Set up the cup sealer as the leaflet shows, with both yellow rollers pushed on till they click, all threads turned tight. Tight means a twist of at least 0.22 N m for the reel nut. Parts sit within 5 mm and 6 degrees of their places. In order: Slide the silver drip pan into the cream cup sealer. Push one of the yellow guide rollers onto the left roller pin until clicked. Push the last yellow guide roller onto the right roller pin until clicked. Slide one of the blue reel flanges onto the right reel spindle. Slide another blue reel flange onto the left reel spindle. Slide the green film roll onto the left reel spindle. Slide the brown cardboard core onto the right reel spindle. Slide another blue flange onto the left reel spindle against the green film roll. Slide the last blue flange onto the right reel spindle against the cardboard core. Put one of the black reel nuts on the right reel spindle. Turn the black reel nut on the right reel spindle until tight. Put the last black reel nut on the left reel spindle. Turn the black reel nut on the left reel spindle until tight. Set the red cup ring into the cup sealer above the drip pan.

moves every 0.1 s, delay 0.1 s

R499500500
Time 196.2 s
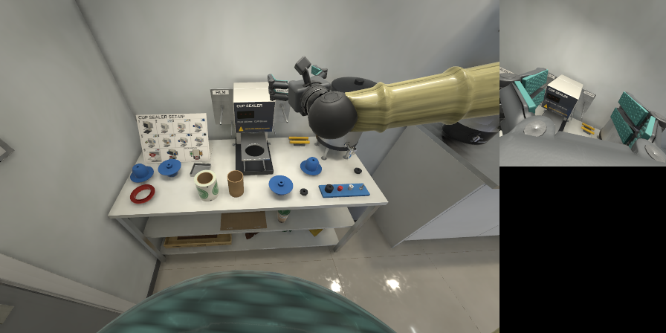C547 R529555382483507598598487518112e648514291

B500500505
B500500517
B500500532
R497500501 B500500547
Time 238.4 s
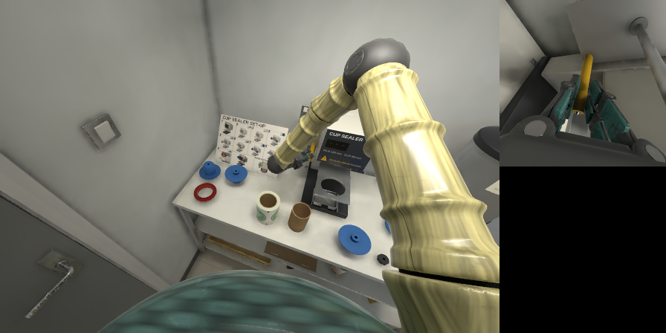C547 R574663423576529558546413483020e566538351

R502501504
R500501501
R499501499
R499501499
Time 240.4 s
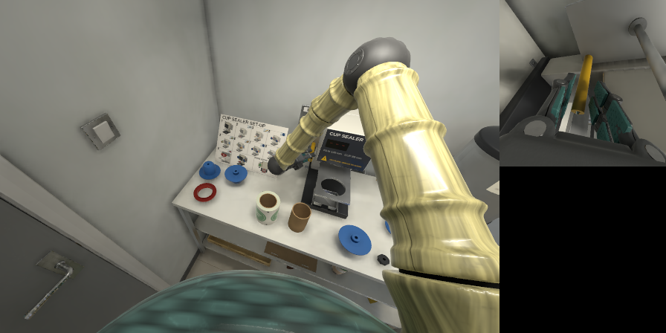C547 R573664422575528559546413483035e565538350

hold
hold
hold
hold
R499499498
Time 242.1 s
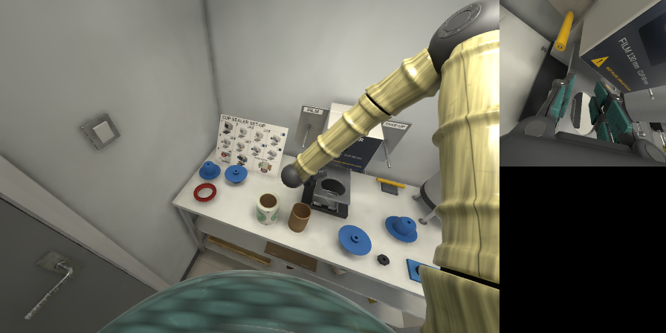C547 R582656384565553554576451457035e601521334

R549503476505508516500
R550504479505508516500
R551505481505509515500
R551507483504510515500e563506449
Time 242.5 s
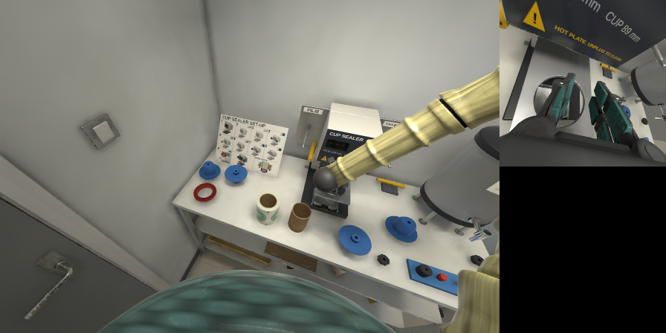C547 R604658374558563551578474443035e632522315

R551508486504510515500e558510447
R552509488504511515500e556514443
R554510491504511515500e550517443
R554511495503512514500
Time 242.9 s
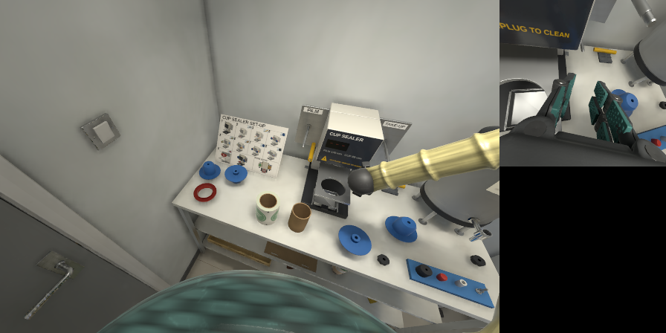C547 R627663369550573547572496430035e657528291

R553513499503513514500
R552514503503513515500
R551515507502514515500
R550517510501515514500
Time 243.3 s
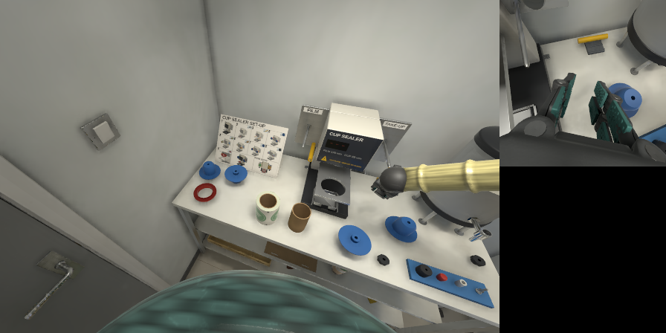C547 R654670371539583539551515416035e670538273

R547518516501515514500
R544517521501516513500
R541517524500516512500
R536517526499515512500
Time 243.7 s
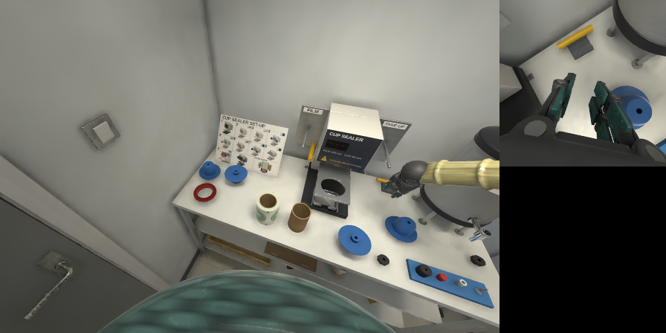C547 R673679380530590531526523406035e671544274

R532516529498515512500
R529515531498515511500
R526515533498516510500
R524516535497516510500
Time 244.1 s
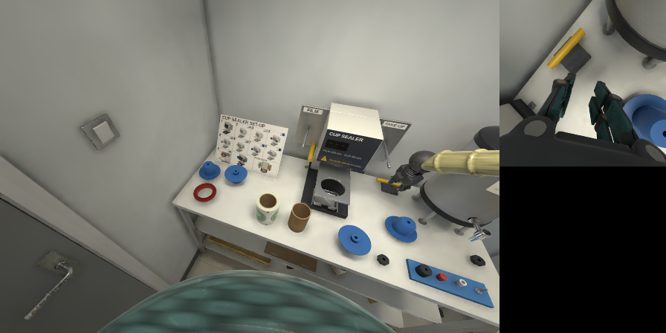C547 R687686395520596521498522402035e668553287

R520516535496516510500
R517516535496516509500
R514514533496515509500
R511514530496514508500
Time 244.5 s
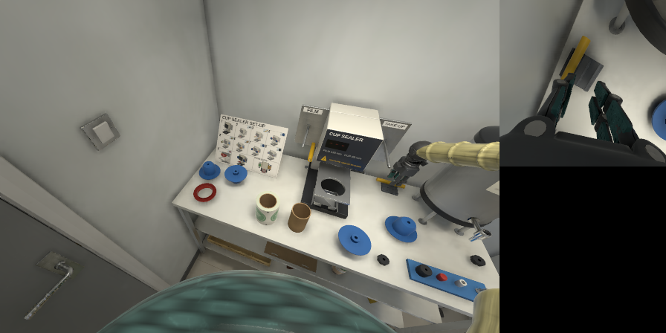C547 R694692408511599512475514404035e660570303

R508513524497513507500
R504511517497510505500
R502507510498507503500
R500504506499505502500
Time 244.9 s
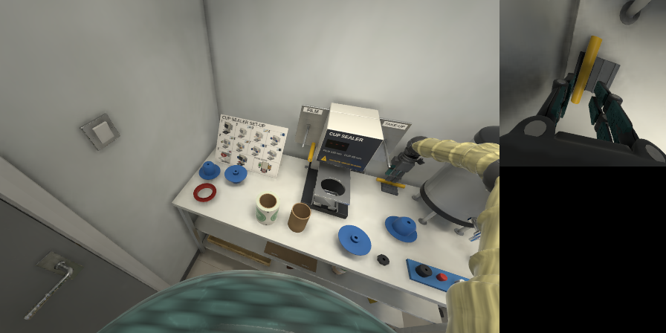C547 R696698416503600506459506409035e651585314

hold
hold
hold
hold
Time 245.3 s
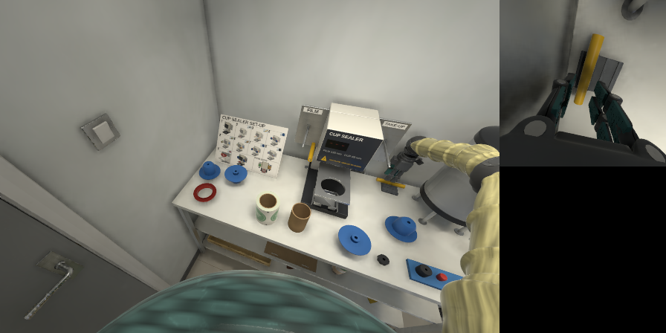C547 R697698417502600505457506410035e650587316

hold
R499499500
R498499500
hold
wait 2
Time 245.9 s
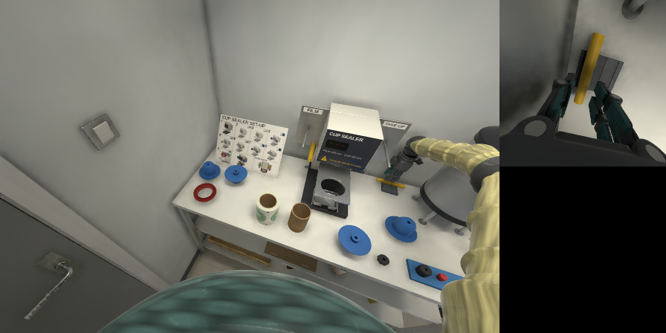C547 R696698417502600505458506410035e650586316

R499506499499499500496
R499514499499498500500
R499519501
R499519501
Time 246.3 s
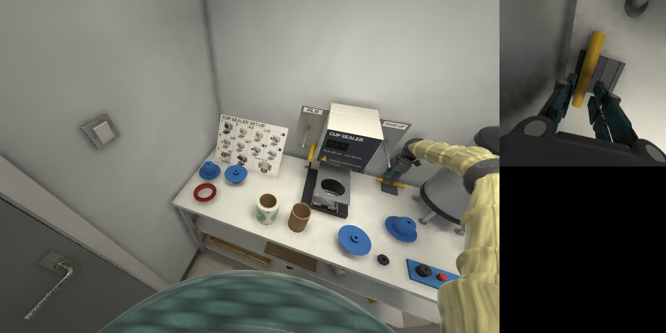C547 R696705417502600504459505409031e648592317

R499514500
R500508500
R500503500
hold
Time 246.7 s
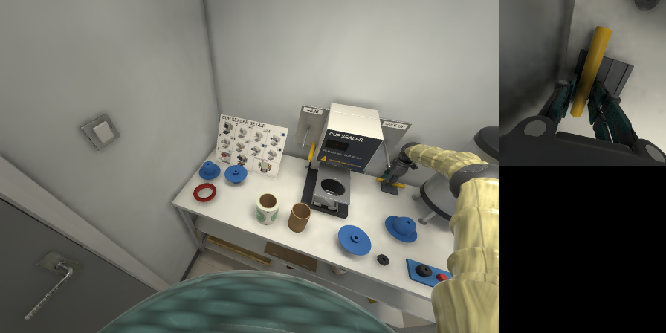C547 R696708417502600504459505409031e646596319

hold
R499498500500500500468
hold
hold
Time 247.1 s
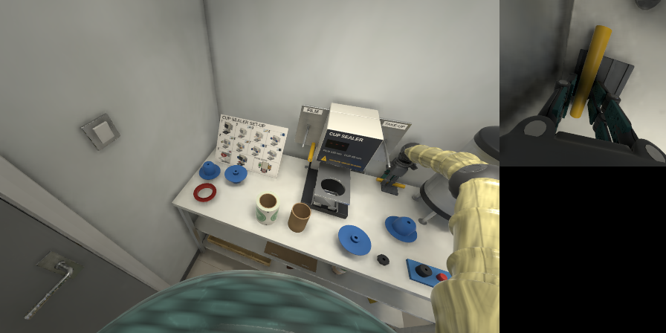C547 R696708417502600504459505409020e646596319

hold
hold
hold
R499491499500499500500
R497483497501498500500
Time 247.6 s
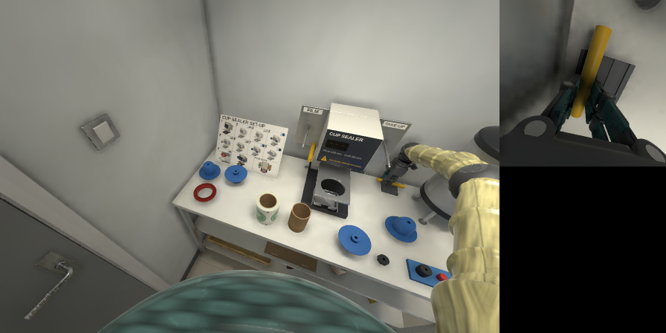C547 R696707417502600504460505409020e647595318

R491479491505494501500
R484480486510489503500
R477482487515488505500
R472486491519489506500
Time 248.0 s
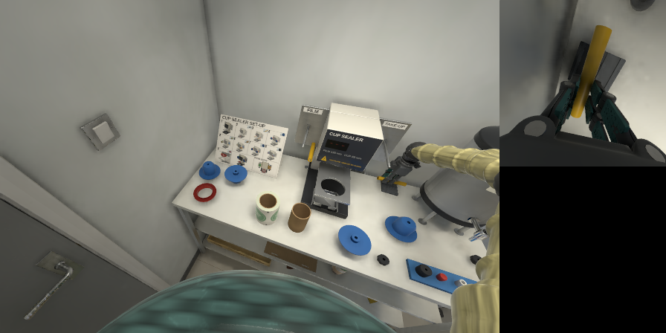C547 R690699413497598518472517406020e660580304

R467489494522489506500
R464491494524488506500
R462492493524487505500
R460494491524486504500
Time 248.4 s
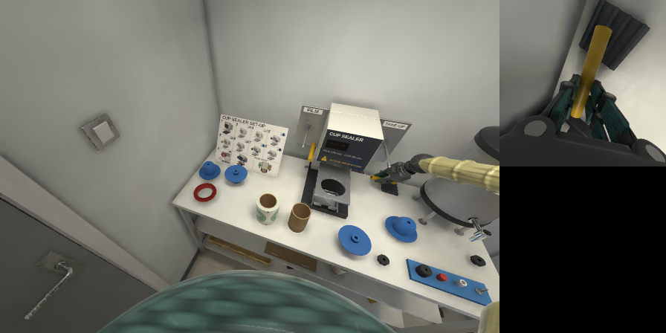C547 R675696410484586548486546412020e673579282

R460495488522485504500
R462495485520484503500
R465494482516484502500
R467494480513484501500
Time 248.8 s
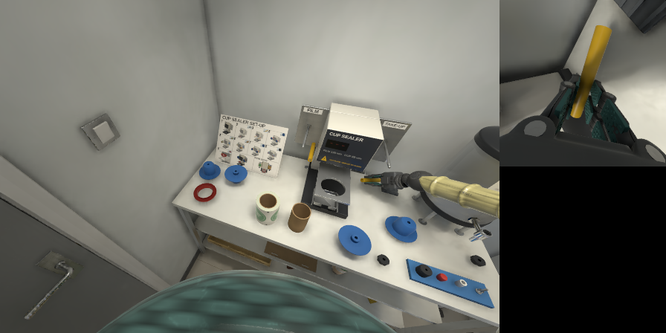C547 R658694404468569565502569427020e679590264

R466492476511482500500
R464489471510479500500
R464485465508478501500
R465481461506477501500
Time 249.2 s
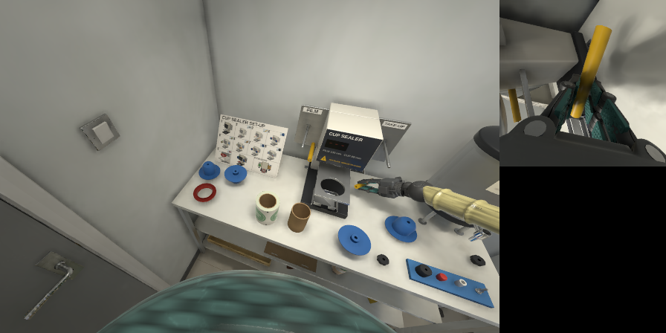C547 R642690391449560562521578442020e681594252

R468475459504477501500
R472471458502477501500
R477467459502477501500
R481464461502477501500
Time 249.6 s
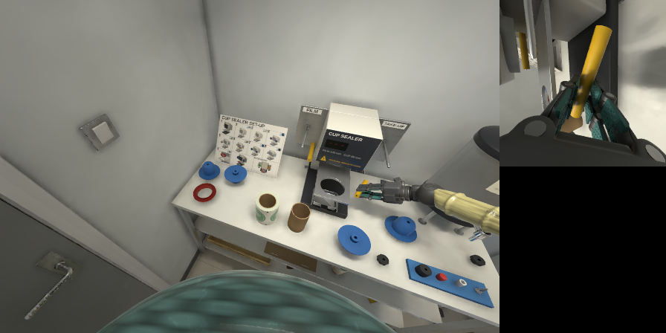C547 R630677373431557545538581456020e683589241

R488466470505478500500
R495473483508481499500
R498483494508487499500
R501492500507492500500
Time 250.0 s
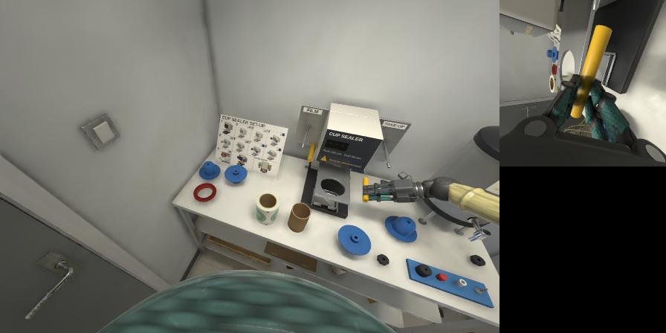C547 R628665365422554531549584476020e685587237

R502497502505496500500
hold
hold
hold
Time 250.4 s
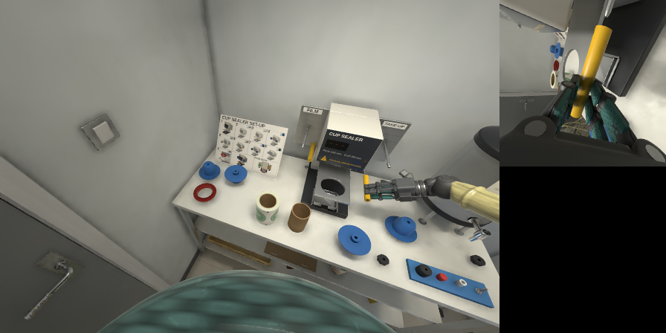C547 R628665365421553530550585481020e684587237

hold
hold
R498499500500499500500
R497499500
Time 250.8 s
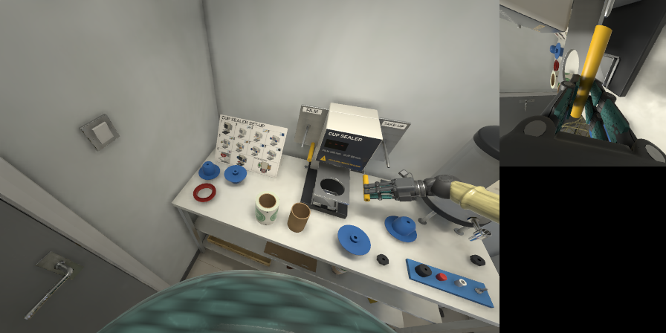C547 R627665365420553530550585481020e683587238

hold
hold
R499500500
hold
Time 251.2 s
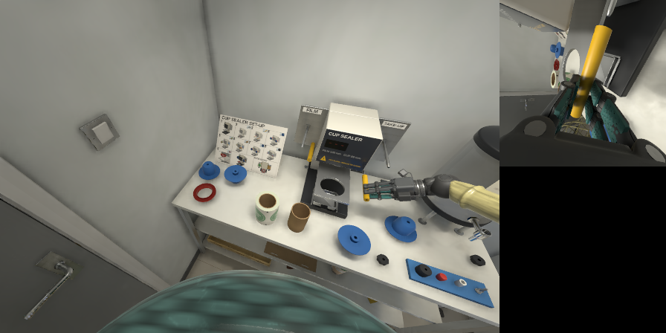C547 R627665365420553529550585482020e684587238

hold
R500500502
R501500504
R501499505500501500500
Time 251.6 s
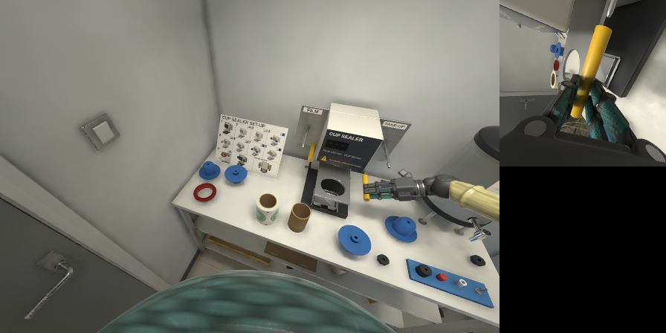C547 R628665366420553529550585482020e685587239

R501499505
R501499505
R500499505
R501499505
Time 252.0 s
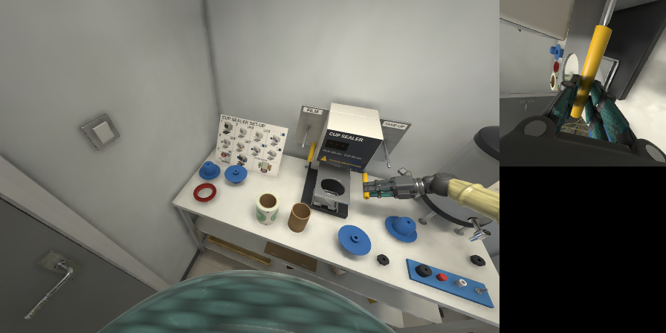C547 R629665369421553530549585481020e684588241

R501499505
R500499505
R500499505
R500499504
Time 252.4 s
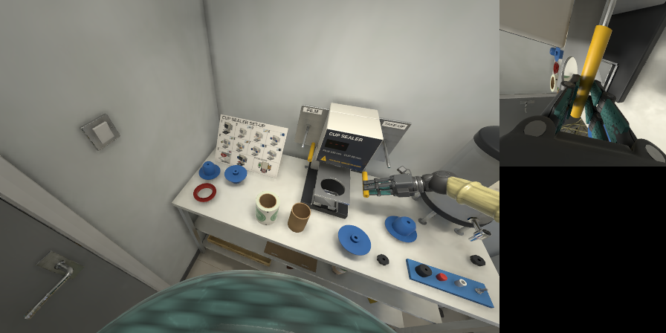C547 R629665371421553530549585481020e684588242

hold
hold
hold
hold
R500500499
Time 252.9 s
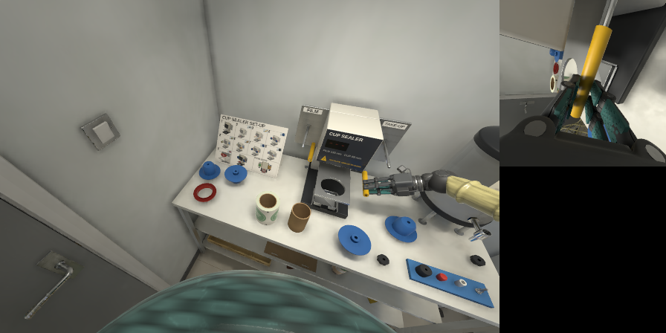C547 R630665371421553530549585481020e684588243

hold
R500500500
hold
R499500500499500500500
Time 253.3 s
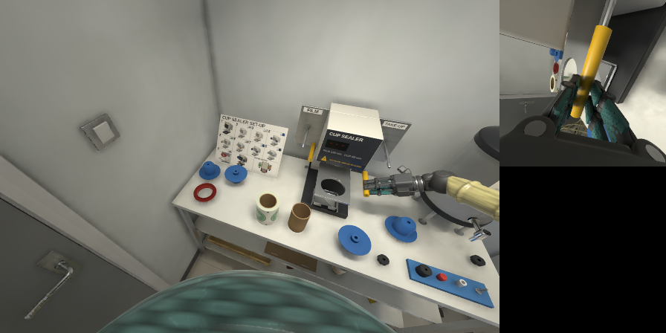C547 R630665371421553530549585481020e684588243

hold
R501500502e500506500
R503500509
R506499518
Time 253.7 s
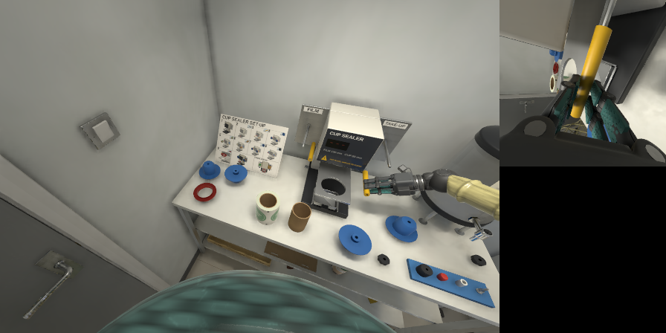C547 R631663374421553530550585481020e684588244

R509499526
R510500529
R510500529
R510500529499501500500
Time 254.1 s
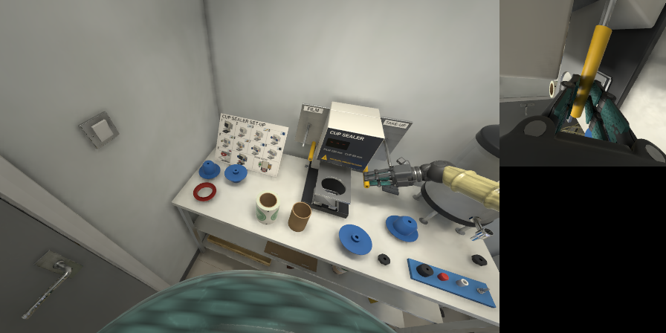C547 R636663387420553529549585481020e682591255

R510500530
R509500528
R508500524
R507499520
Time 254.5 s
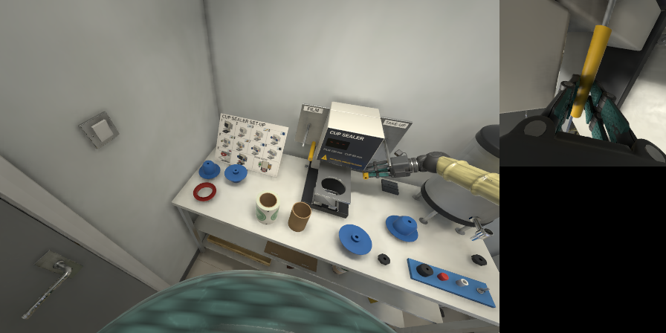C547 R640663397420553529549585480021e679593266

R504499515
R503500510
R502500507
R502500507
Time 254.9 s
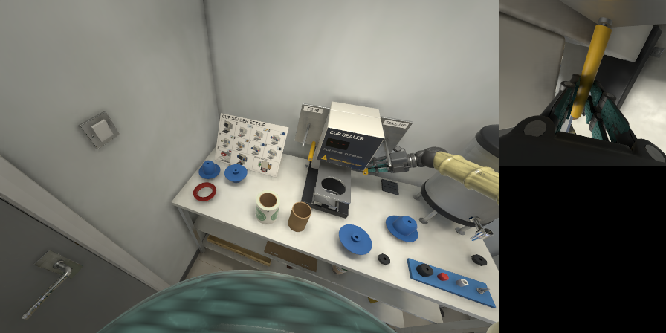C547 R642663402420553529549585480020e677594272

R501500507
R502500508
hold
R502500507
hold
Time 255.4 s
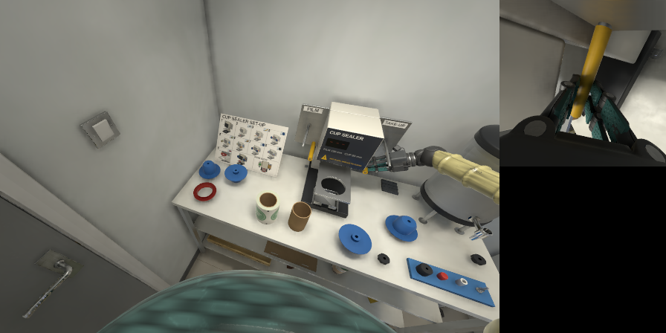C547 R642663403420553529549585480020e676594274

hold
R501500505
R500500503
R499500501
R498500499
R498500499
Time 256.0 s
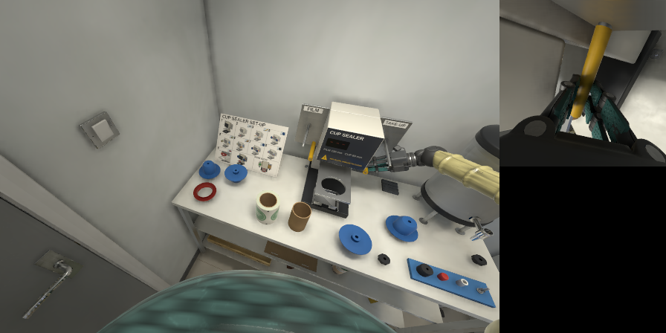C547 R642663402420553529549585480020e676594272

hold
hold
R499499500500500500500
hold
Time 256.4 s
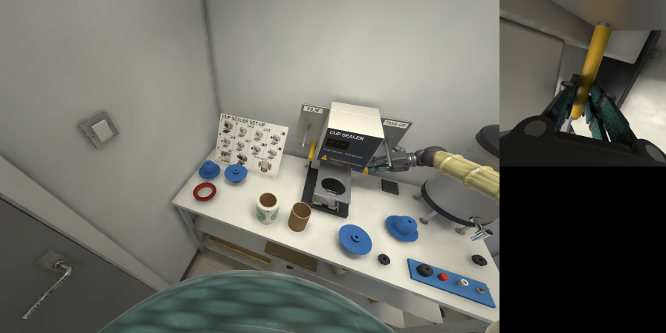C547 R642663402420553529549585481020e676594272

hold
hold
hold
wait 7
R499499500500500500513
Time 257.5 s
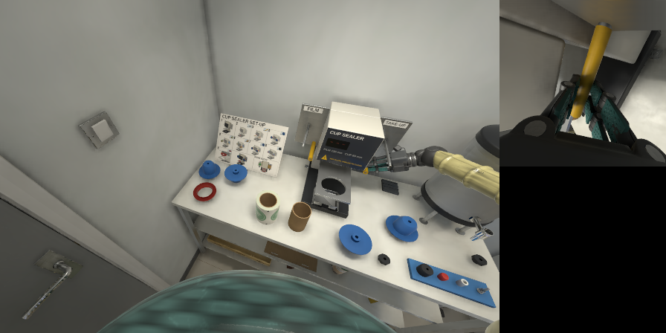C547 R642663402420553529549585480020e677594272

R499500499
R498500499499501500500
R498500499
R499499499500500500500
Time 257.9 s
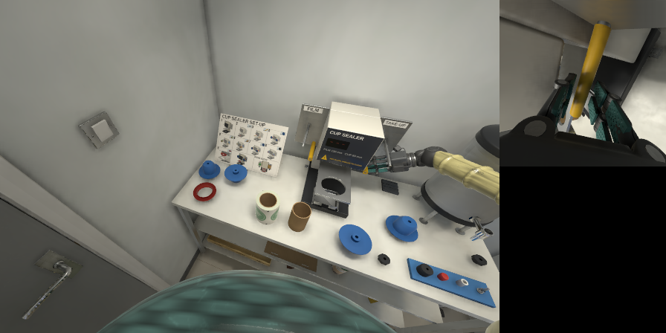C547 R641663402421553529549585479033e677594272

hold
hold
hold
R495499490
R491499479
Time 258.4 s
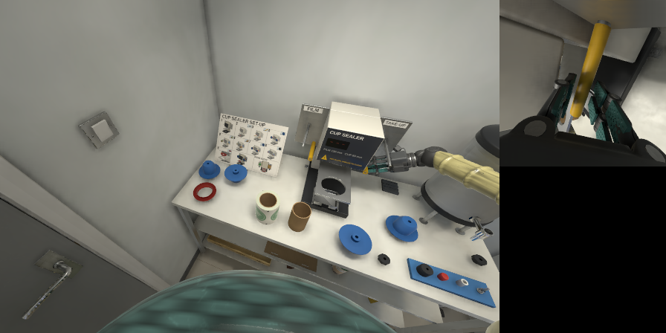C547 R641663400420553529549585480033e677593269

R488499468
R486499462
R488500461501502497500
R494501461503505493500
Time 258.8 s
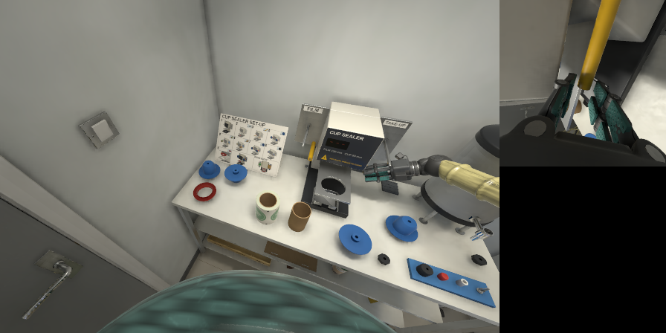C547 R635664383423556532552583479033e682590254

R505500461505508488500
R515499463506510483500
R519498464507511481500
R519498465508510482540
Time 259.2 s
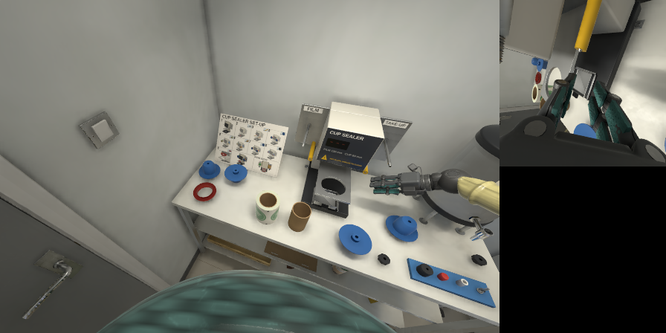C547 R641664369442567547566572478033e685583229

R519497466508508482540
R519497467508507482540
R519497468508506483540
R518498469508505483540e493485460
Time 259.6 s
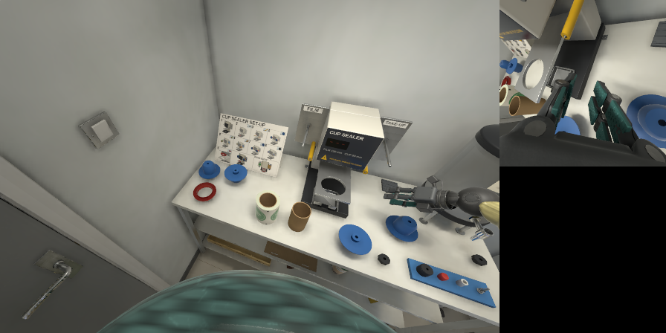C547 R650663354467572561580555478033e683579207

R517500471508504484540e493484465
R516502474507504485540
R515505478507503486540
R514507480506502488526
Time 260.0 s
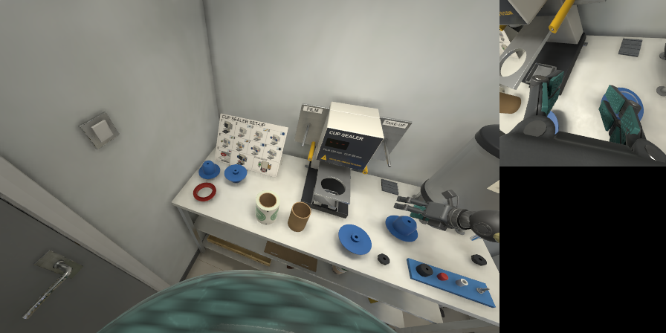C547 R657664342488570571590538478079e680574193

R514509482505503489500
R515513484504503489500
R516517487504503489500e496517484
R516520489504504488500
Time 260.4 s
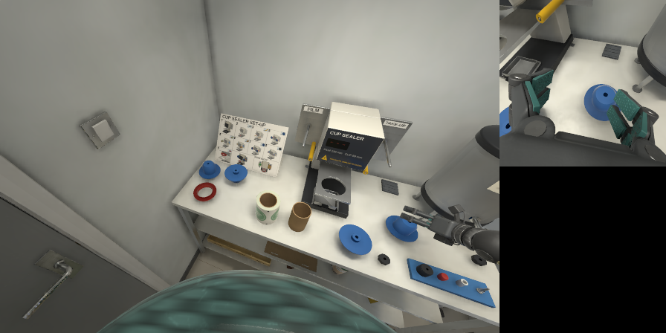C547 R665669335502565576594525477100e678578185

R516524491503505488500e498518495
R516527494502506487500e501513505
R513527498501506488500e502518510
R510523503501505489500e503519513
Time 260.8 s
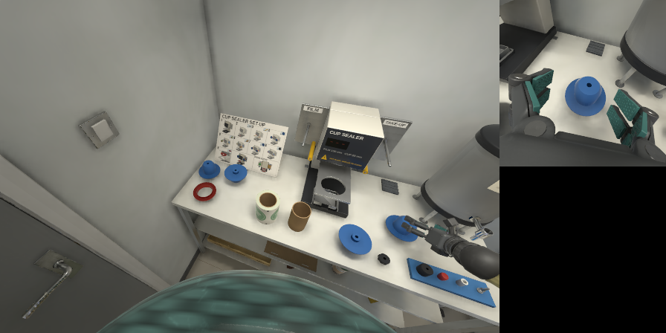C547 R671682333519561577595508469100e678587185

R506518503501504492500e503514512
R502510503501503494500e503507510
R500504501
R499502500
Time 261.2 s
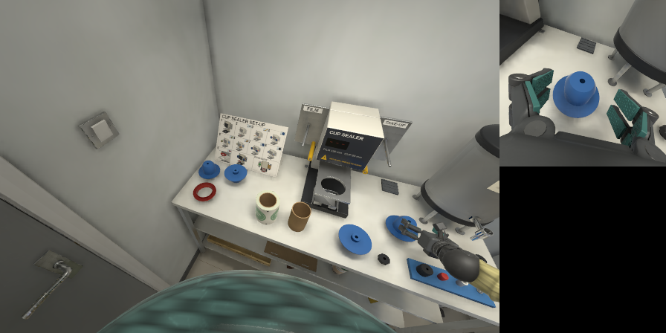C547 R673687334528557577594500466100e679590189

hold
hold
R501506507
R503513514500501499500
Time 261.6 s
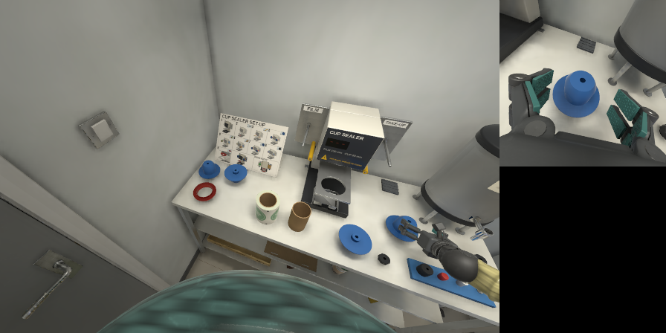C547 R674688335528557577594500466100e680590192

R505517517
R505519517
R505519517
R505518516
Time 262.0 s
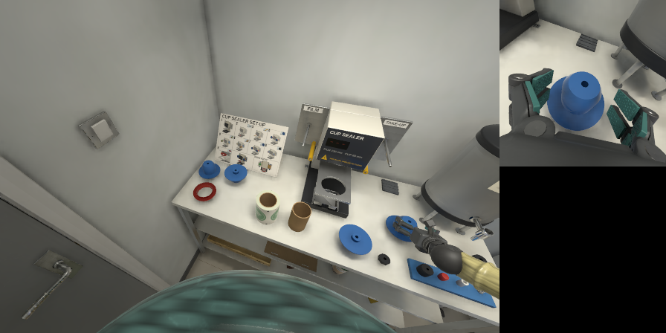C547 R676697344529557577594500465100e682590205

R504514513
R502509509
hold
R498500500
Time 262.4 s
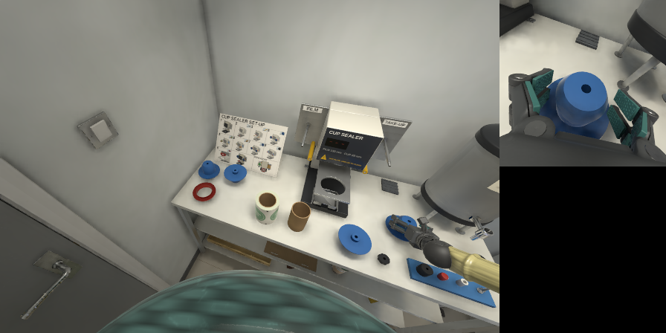C547 R677701347529557577594500465100e683589215

hold
R498499500500500500460
R498499500500500500460
R499498500500500500460
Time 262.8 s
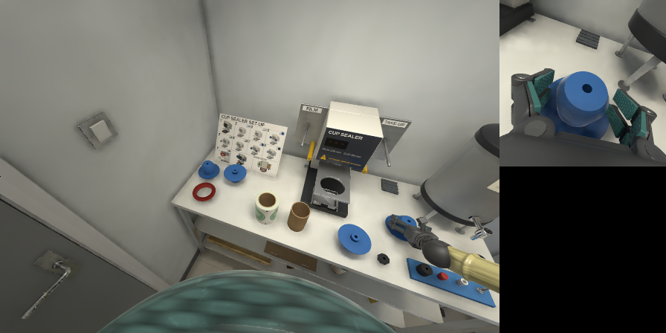C547 R676701347529557577594500465074e682589215

R499499500500500500460
R499500500500500500490
R499499500500500500490
R500499500500500500490
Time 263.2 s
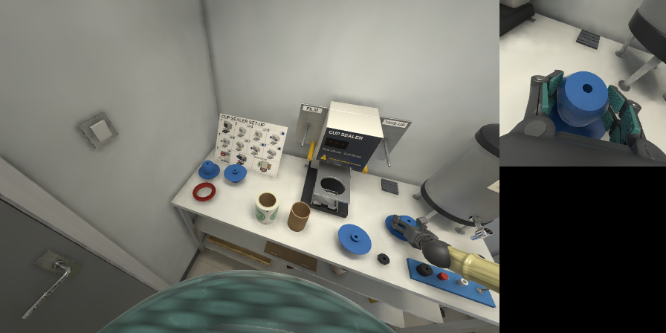C547 R676701347529557577594500465074e683589215

hold
hold
hold
hold
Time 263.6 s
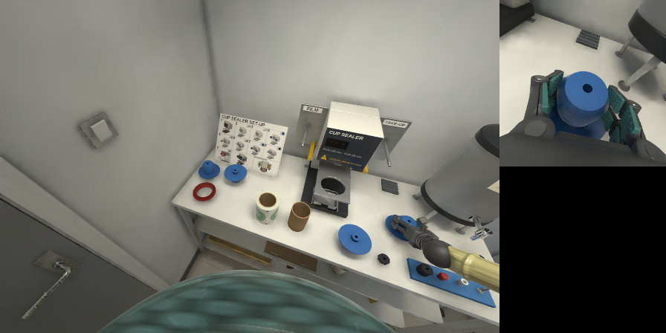C547 R677701347529557577594500465074e683589215

R499491500499498498500
R498483499498495495500
R495476497497489491500
R491471496496485487500
